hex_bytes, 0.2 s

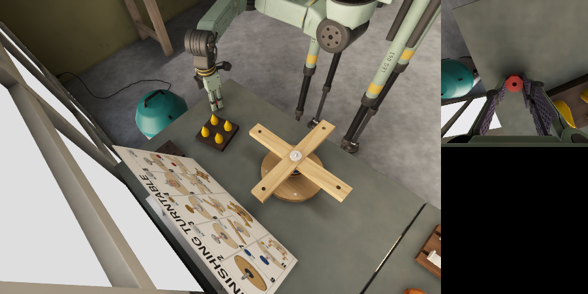R -114 640 609, 0 100 1, 47 1 -88, 31. Base. Camera 661, -12 84 53, 99 14 0

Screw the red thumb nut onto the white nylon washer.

8058277348008047C6D2F800800800
